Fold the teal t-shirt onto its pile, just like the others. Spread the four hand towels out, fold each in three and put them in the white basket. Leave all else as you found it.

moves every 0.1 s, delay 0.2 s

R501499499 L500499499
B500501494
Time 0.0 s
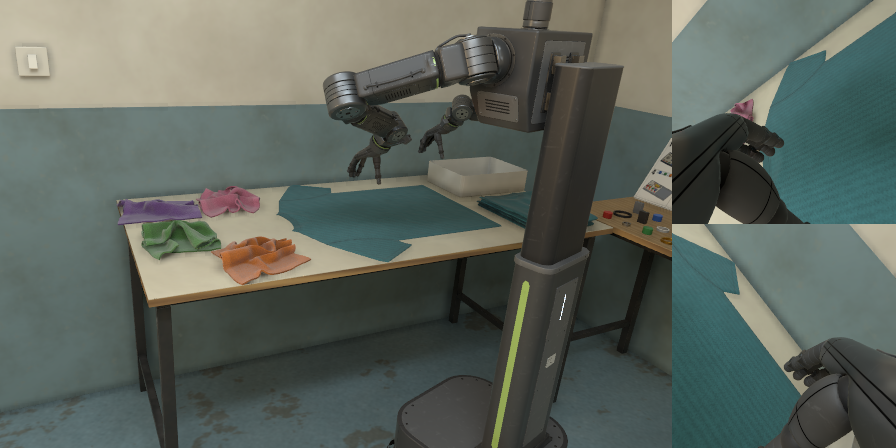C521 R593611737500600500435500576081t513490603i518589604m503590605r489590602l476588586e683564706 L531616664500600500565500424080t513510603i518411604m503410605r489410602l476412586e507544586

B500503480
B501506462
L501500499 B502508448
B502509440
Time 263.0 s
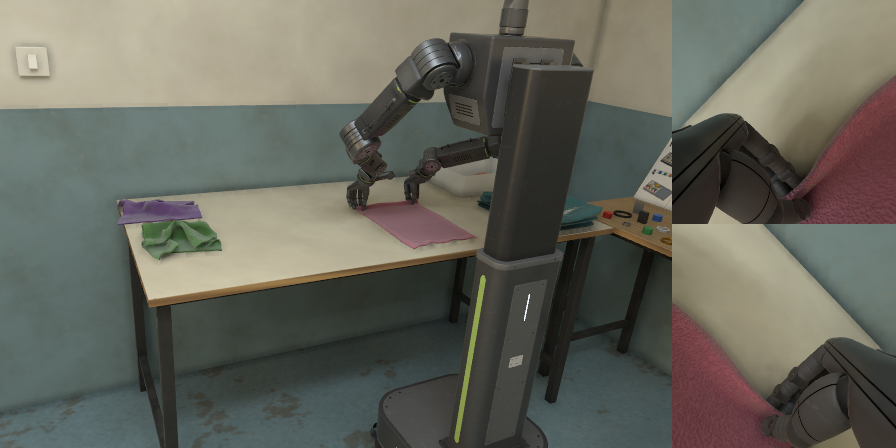C521 R579659742502600497457504590004t512526605i518541605m503543606r489539603l476541592e650582693 L531658718501600497544496410005t512478604i517461604m503460605r489462602l477460592e521580634

Rt503524491 Li500511495m500505498
Lt503479493i499512495m500506498
Rt504525491i499487494m502493497 Lt502478492m500507497
hold
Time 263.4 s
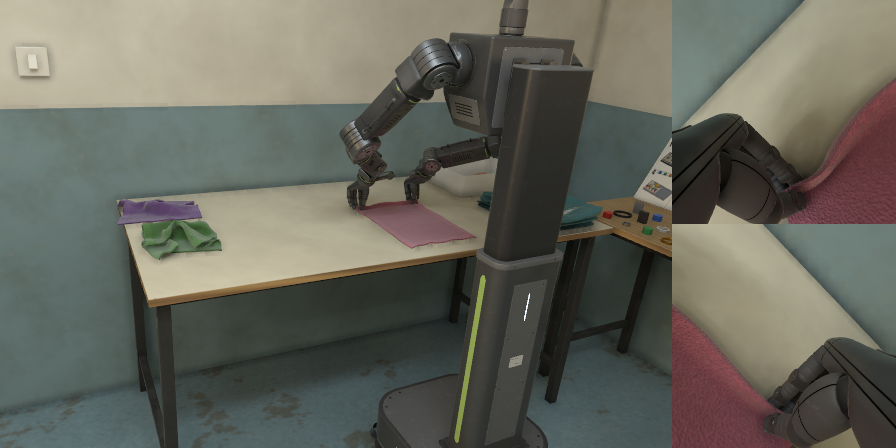C521 R579659742502600497457504590002t512527605i518540605m502542605r489539602l477540592e650582693 L531658718502600497544496410001t512475604i516461604m504461605r489462602l477460592e521580634

Li499512494m501507497
Rm501492496
R501501499 L500501499
R502494497502500501500 L501494497502500501500t502478492
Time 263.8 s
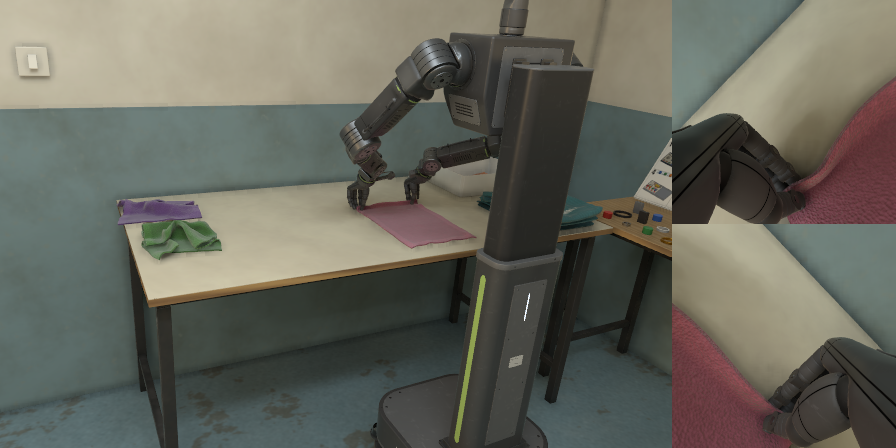C521 R579659742502600497457504590002t512527605i517541605m504543606r489539602l477540592e650582693 L531658718501600497544496410001t513474604i519461604m505461606r489462602l477460592e521580634

R504486494503500502500 L503486494503500501500e488497492
R506476490505500502500 L505476489505500502500t502478492
R508468484506500503500 L507469484506500503500
R510466480507500504500 L510467479508500504500
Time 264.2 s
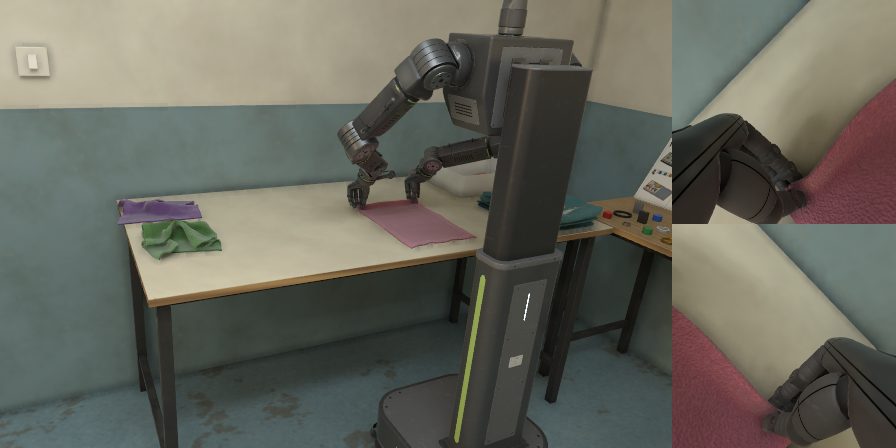C521 R579655741501600499456501590002t512527605i517541605m504543606r489538602l477540592e655583693 L531655717500600499544499410000t513474604i519461604m506461606r489462602l477460592e518579631

R511467476508500504500 L511467477509500504500
R513470473509500504500e533500493 L513469473509500504500
R515473470510500505500 L514472470510500504500
R516478467511500505500 L515477467510500505500
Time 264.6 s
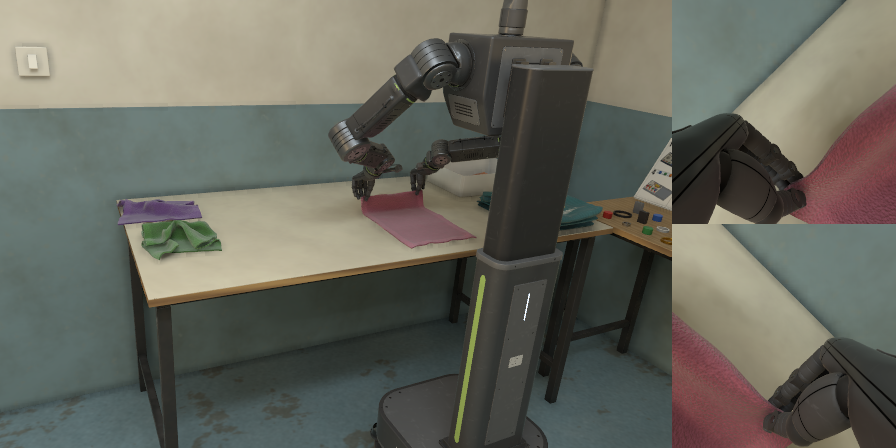C521 R583645734496600508457491590002t512528605i517541605m504543606r489538602l477540592e666583691 L534645711496600508543509410000t513474604i519461605m506461606r489462602l477460592e512579622

R517484465512500505500 L517484465511500505500e493504470
R518492462513500506500 L518492463512500506500
R519499461513500506500 L519499461514500506500
R519505460514500507500 L519505461514500507500
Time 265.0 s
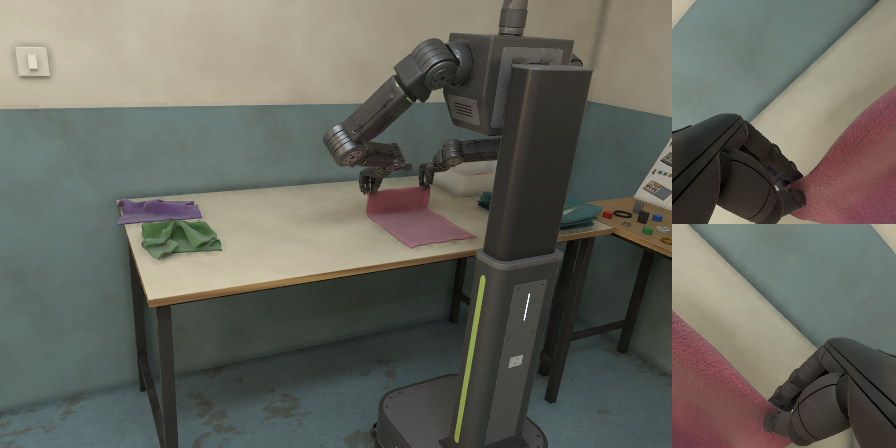C521 R588639724490597521458477588002t512528605i517542605m504543607r489538602l477540592e676584685 L540639700490597520543522412000t513473604i519461605m506461606r489462602l477460592e510580612

R519509461514500506500e521508471 L519509461515500507500
R517514464513500506500m500491495e516508473 L517514464514500506500
R515518468512500506500e511508475 L516518468512501506500
R513525471511499505500e505509476 L514525472511501505500
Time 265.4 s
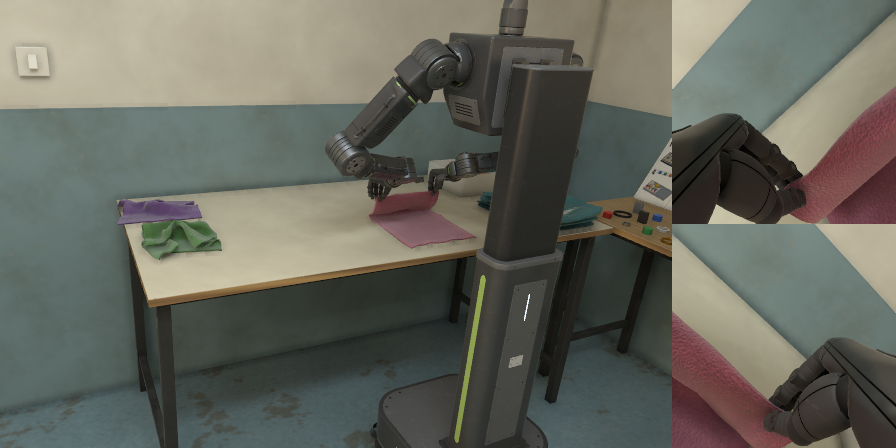C521 R594641712483592535460461583002t512528605i517542605m504544607r489538602l477540592e683587676 L545641689483592535540539417000t513473604i520460605m506460606r489462602l477460592e513584602

R512530475510499505500e500509477 L513529475510501505500
R510530479508500504500e496509481 L510530480508500503500
R508526485506500503500 L508525485506500502500
R504517490 L504517490
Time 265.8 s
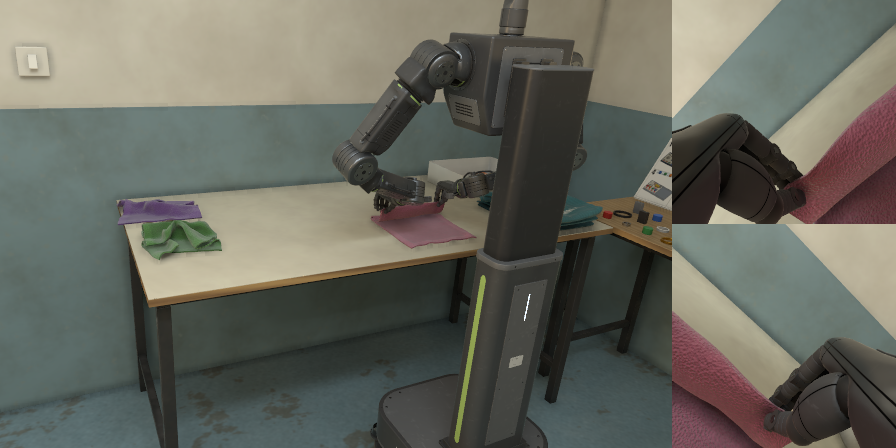C521 R598649705478586545462450578002t512529605i517542605m504544607r489538602l477540592e684590669 L549649681478586546537550422000t513473604i520460605m506460607r489462602l477460592e518588597

hold
L501503498
R501500499
hold
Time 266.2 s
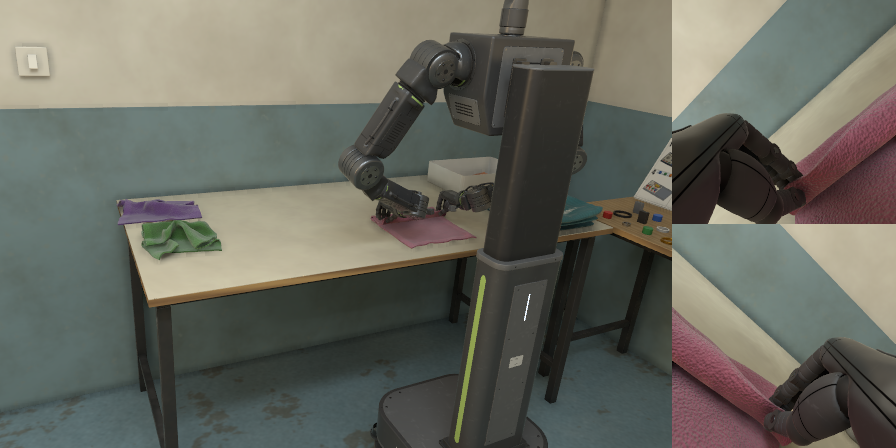C521 R598653702477585548463447576002t512529605i517542605m504544607r489538602l477540592e683591667 L550653679477585548537553424000t513473604i520460605m506460607r489462602l477460592e520590596

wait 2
R500500500499500499500 L500500499499500500500i496512494
R500500500498500499500t502515494i500493497m499497497r499506501l498505501 L500500499498500500500t501487496i498505498m498501498r500494501l498495501
R500500499497500498500t501499499i501509501m499510500r499514501l498516501 L500500498497500499500t500501499i499491501m498488500r499486502l497486502
R501500499496500498500t501488500i501519500m499520501r499522501l500521500 L501500498496500498500t499511500i499478501m499480499r499476501l499475500
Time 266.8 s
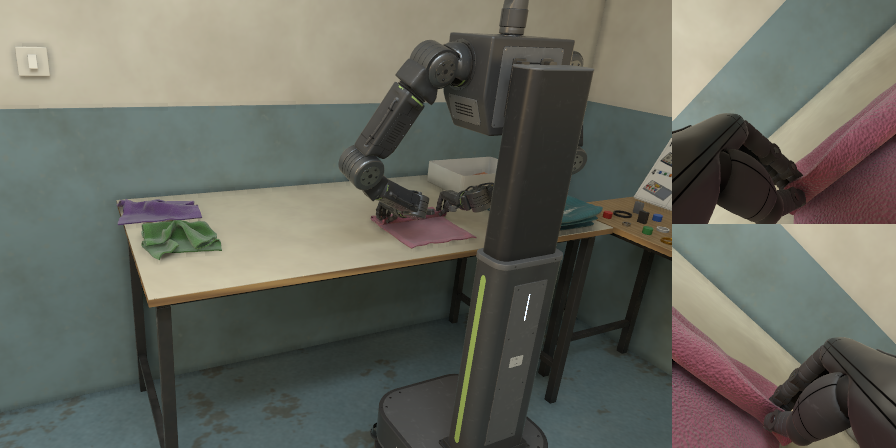C521 R599654702477585547463448577002t512529605i517542606m504544607r489539602l477540592e683591667 L550653679477585547537552423000t513473604i520460605m506460607r489461602l477460592e520590596

R501499498495500498500t501486500i501518500m500517499r500520500l502516500 L501499498495500498500t500513501m499480499r500484500l501480499
R501499498495500498500i500514499r501511499l502510499 L501500499494500497500i498485499r501492499l502490499
R501499498495500498500i500506499r501505499l501506499 L500500499494500497500t500504500i499494499r501495499l502496499
R500500499495500497500 L500500499495500497500t500501500
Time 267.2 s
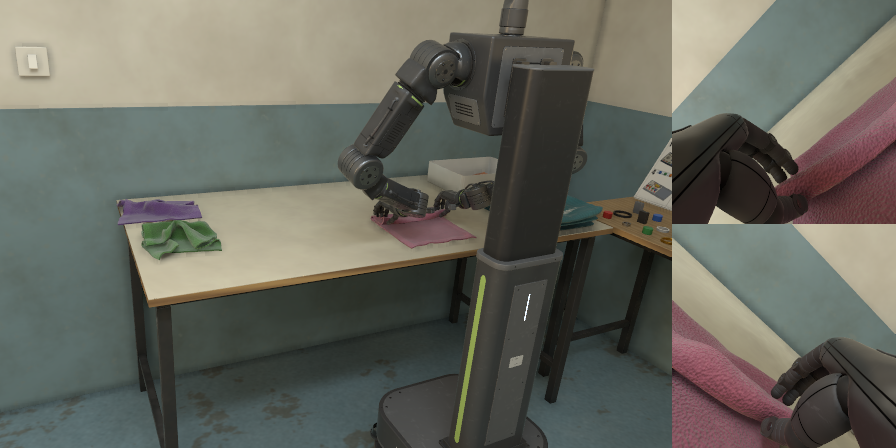C521 R599654702479588543462452579030t513518605i518560606m503562606r488561603l476561593e684591667 L551654679479588543538548421029t513482604i519440606m504440605r489440603l476437592e520589596

R500500499495500498500 L500499499496500498500
R500500499496500498500 L501499499497500499500
Rt500501500 L501499499498500499500
hold
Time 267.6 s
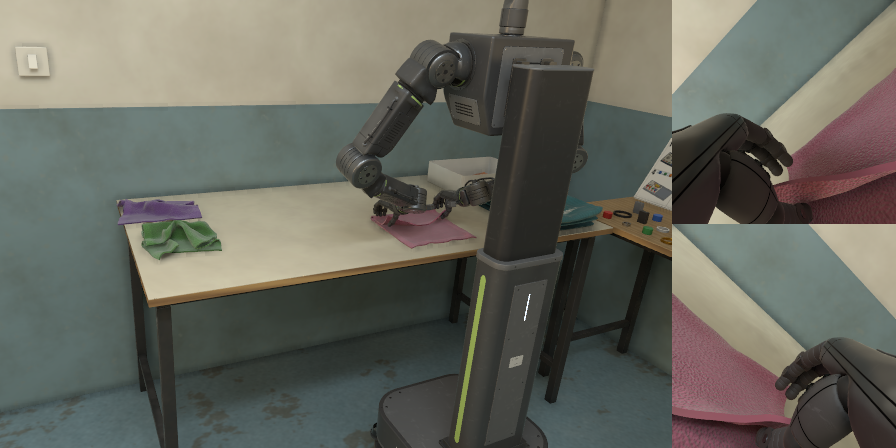C521 R599654702482591538461458582036t513515604i518564605m503564605r489564602l477565592e684590668 L551654678482591538539542418035t513485605i518437605m503437605r489436602l477435592e519589596

hold
hold
R503499494498500499500 L502500494498500499500e497498501
R505499488495500498500 L505499489495500498500
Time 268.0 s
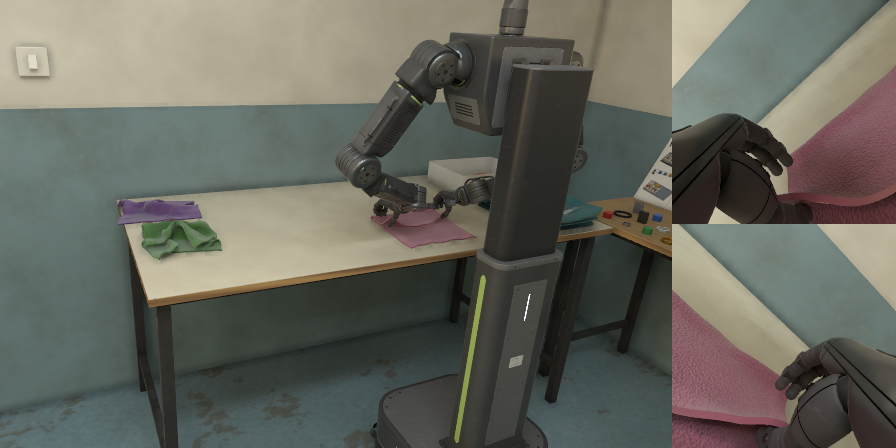C521 R599654702482591537460459582035t513516604i518564605m503564605r489564602l477565592e684590668 L551654678483591537540541418035t513485605i518437605m503437605r489436602l477435592e518589596

R509499480492500496500 L509498481492500497500
R512498474490500495500 L512497474490500496500
R514496468489500495500 L515496468488500495500
R514494462488500495500e513495495 L518495464488500494500
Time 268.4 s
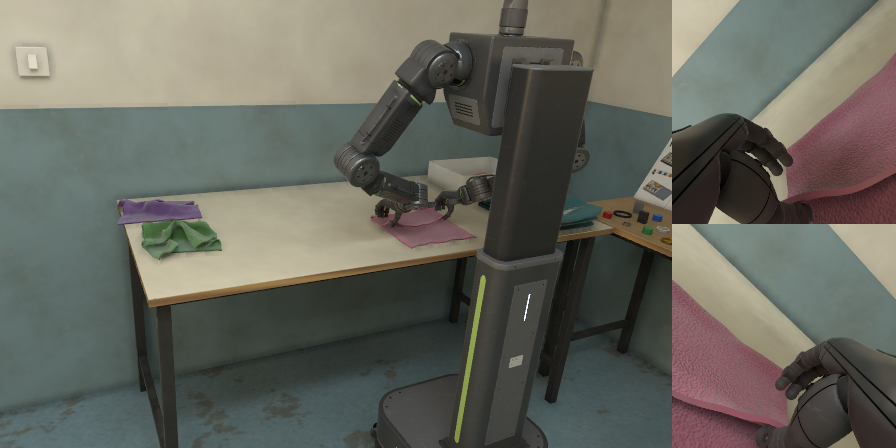C521 R601654697486594530459466585035t513516604i518564605m503564605r489564602l477565592e687589667 L553654673485594530541534415035t513485605i518437605m503437605r489436602l477435592e517588595

R513492457487500494500e512496494 L520493460487500494500e503500474
R512491453487500494500 L523491458487500494500e509502466
R513492452488500494500e512500479 L523492457488500495500e515503459
R515494453490500495500e514501468 L522494457490500496500e518502458
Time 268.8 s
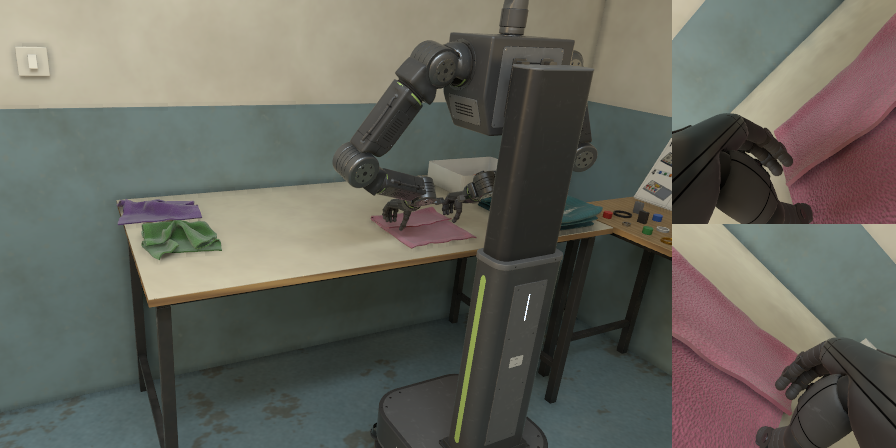C521 R606652683492598517457481589035t513516604i518564605m503564605r489564602l477565592e691588665 L560652661492598517543519412035t513485605i518437605m503437605r489436602l477435592e517587587

R517500456492500496500e515500463 L520500459493500497500e521501458
R517505460494500497500 L518505461495500497500e522500460
R514508468 L515508468496500498500e518499469
R511508476498500499500 L511508475
